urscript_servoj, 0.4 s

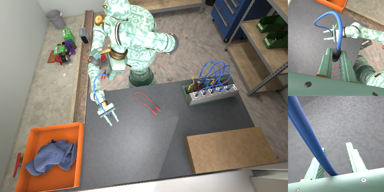R joints 77 -14 -65 38 -114 43 -38, 645 210 95, 38 75 -54, 89 -45 0, 40. L joints 148 34 -101 58 -100 124 -54, 529 243 517, 34 -31 -89, -68 -74 0, 14. Torso joints 314. Base. Camera 754 586 1028, -36 -28 -89, -50 86 -7
servoj([1.3442, -0.2398, -1.1338, 0.6709, -1.9954, 0.7489, -0.6699]) # right
rq_move(163) # right
servoj([2.5847, 0.5977, -1.7547, 1.0139, -1.7366, 2.1674, -0.9479]) # left
rq_move(222) # left
set_torso([0.314])
set_base([0.000, 0.000, 0.0000])

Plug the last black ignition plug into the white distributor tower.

servoj([1.3311, -0.1955, -1.1525, 0.7519, -2.0264, 0.7537, -0.6131]) # right
servoj([2.5847, 0.5987, -1.7539, 1.0148, -1.7364, 2.1663, -0.9470]) # left
rq_move(254) # left
set_base([0.000, 0.000, -0.0003])
